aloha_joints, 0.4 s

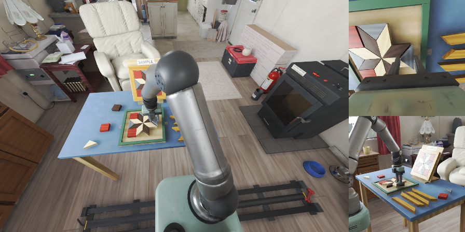R joints -28 34 -1 106 0 39 26, 494 224 57, 2 0 -100, 1 -100 0, 37. Torso joints 464. Base. Camera 8 142 689, 62 -6 -78, -10 -99 0
[-0.483, 0.585, -0.026, 1.856, 0.007, 0.682, 0.447, 0.34, 0.464, 0.000, 0.000, 0.000]

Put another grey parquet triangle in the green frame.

[-0.488, 0.614, -0.025, 1.853, 0.008, 0.657, 0.453, 0.30, 0.464, 0.000, 0.000, 0.000]
